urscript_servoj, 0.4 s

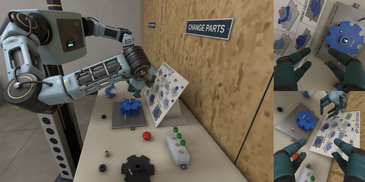R joints 38 42 -31 94 94 -85 -23, 495 -136 1123, -2 72 -69, 60 56 57, 63, tips 19 -38 131, 19 41 131, -19 41 131, -19 -41 131. L joints 73 42 -95 116 -121 78 -63, 430 112 1018, 21 -1 -98, -77 -62 -15, 39, tips 19 27 131, 19 -28 131, -19 -27 131, -19 28 131. Torso joints 871. Base. Camera 571 -699 1378, -16 88 -44, 98 17 -1
servoj([0.6636, 0.7245, -0.5466, 1.6329, 1.6426, -1.4796, -0.3954]) # right
rq_move(112) # right
set_thumb([0.019, -0.038, 0.131]) # right
set_index([0.019, 0.041, 0.131]) # right
set_middle([-0.019, 0.041, 0.131]) # right
set_ring([-0.019, -0.041, 0.131]) # right
servoj([1.2683, 0.7323, -1.6559, 2.0198, -2.1078, 1.3539, -1.1071]) # left
rq_move(167) # left
set_thumb([0.019, 0.027, 0.131]) # left
set_index([0.019, -0.028, 0.131]) # left
set_middle([-0.019, -0.027, 0.131]) # left
set_ring([-0.019, 0.028, 0.131]) # left
set_torso([0.871])
set_base([0.000, 0.000, 0.0000])

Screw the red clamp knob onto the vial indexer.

servoj([0.7883, 0.6376, -0.8579, 1.5212, 1.2271, -1.5036, -1.0078]) # right
rq_move(153) # right
set_thumb([0.019, -0.029, 0.131]) # right
set_index([0.019, 0.030, 0.132]) # right
set_middle([-0.019, 0.030, 0.132]) # right
set_ring([-0.019, -0.030, 0.132]) # right
servoj([1.1878, 1.0599, -1.5596, 2.1654, -2.4611, 1.1977, -0.5318]) # left
rq_move(168) # left
set_index([0.019, -0.027, 0.131]) # left
set_middle([-0.019, -0.028, 0.131]) # left
set_base([0.000, 0.000, -0.0001])
